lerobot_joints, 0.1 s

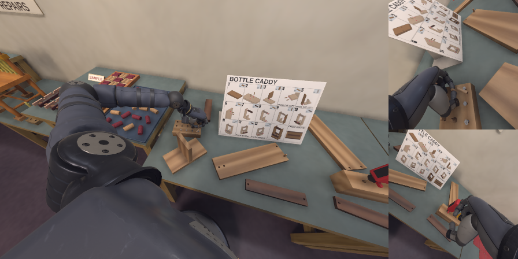R joints 74 80 -44 110 97 -82 2, 467 -362 315, 0 0 -100, 87 49 0, 7, tips 18 31 106, 18 62 107, 7 44 74, -10 41 66, -21 39 60. L joints 51 79 -71 113 75 -37 1, 471 322 32, 1 0 -100, -83 56 0, 0, tips 18 -35 106, 19 -53 108, 7 -44 64, -10 -41 58, -21 -41 52. Torso joints 661. Base. Head 40 51. Camera 109 49 567, 48 41 -77, 64 -77 0
{"right_j1.pos": 74.0, "right_j2.pos": 80.0, "right_j3.pos": -44.0, "right_j4.pos": 109.9, "right_j5.pos": 97.3, "right_j6.pos": -82.2, "right_j7.pos": 1.6, "right_grip.pos": 7, "right_thumb_x.pos": 17.5, "right_thumb_y.pos": 31.2, "right_thumb_z.pos": 106.2, "right_index_x.pos": 17.8, "right_index_y.pos": 62.3, "right_index_z.pos": 107.4, "right_middle_x.pos": 6.5, "right_middle_y.pos": 43.9, "right_middle_z.pos": 73.7, "right_ring_x.pos": -9.7, "right_ring_y.pos": 40.5, "right_ring_z.pos": 66.0, "right_little_x.pos": -21.4, "right_little_y.pos": 39.0, "right_little_z.pos": 59.6, "left_j1.pos": 50.5, "left_j2.pos": 79.2, "left_j3.pos": -71.3, "left_j4.pos": 112.9, "left_j5.pos": 74.7, "left_j6.pos": -37.0, "left_j7.pos": 0.7, "left_grip.pos": 0, "left_thumb_x.pos": 17.7, "left_thumb_y.pos": -34.9, "left_thumb_z.pos": 105.8, "left_index_x.pos": 19.3, "left_index_y.pos": -53.5, "left_index_z.pos": 107.7, "left_middle_x.pos": 6.7, "left_middle_y.pos": -43.5, "left_middle_z.pos": 64.0, "left_ring_x.pos": -9.5, "left_ring_y.pos": -40.9, "left_ring_z.pos": 57.6, "left_little_x.pos": -21.5, "left_little_y.pos": -40.6, "left_little_z.pos": 51.9, "t1.pos": 661.4, "forward.pos": 0.0, "left.pos": 0.0, "turn_left.pos": 0.0, "pan.pos": 40.1, "tilt.pos": 50.8}

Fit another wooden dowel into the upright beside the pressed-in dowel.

{"right_j1.pos": 74.0, "right_j2.pos": 80.0, "right_j3.pos": -44.0, "right_j4.pos": 109.9, "right_j5.pos": 97.3, "right_j6.pos": -82.2, "right_j7.pos": 1.6, "right_grip.pos": 7, "right_thumb_x.pos": 18.1, "right_thumb_y.pos": 30.8, "right_thumb_z.pos": 106.4, "right_index_x.pos": 17.9, "right_index_y.pos": 61.9, "right_index_z.pos": 107.2, "right_middle_x.pos": 6.5, "right_middle_y.pos": 44.0, "right_middle_z.pos": 74.0, "right_ring_x.pos": -9.8, "right_ring_y.pos": 40.2, "right_ring_z.pos": 65.5, "right_little_x.pos": -20.8, "right_little_y.pos": 39.0, "right_little_z.pos": 59.0, "left_j1.pos": 51.5, "left_j2.pos": 79.9, "left_j3.pos": -70.4, "left_j4.pos": 113.9, "left_j5.pos": 75.8, "left_j6.pos": -38.6, "left_j7.pos": 0.6, "left_grip.pos": 0, "left_thumb_x.pos": 18.2, "left_thumb_y.pos": -38.3, "left_thumb_z.pos": 104.2, "left_index_x.pos": 20.0, "left_index_y.pos": -49.2, "left_index_z.pos": 105.4, "left_middle_x.pos": 6.7, "left_middle_y.pos": -44.5, "left_middle_z.pos": 63.0, "left_ring_x.pos": -10.5, "left_ring_y.pos": -41.9, "left_ring_z.pos": 56.5, "left_little_x.pos": -21.5, "left_little_y.pos": -41.6, "left_little_z.pos": 50.9, "t1.pos": 661.5, "forward.pos": 0.0, "left.pos": 0.0, "turn_left.pos": 0.0, "pan.pos": 39.9, "tilt.pos": 50.8}
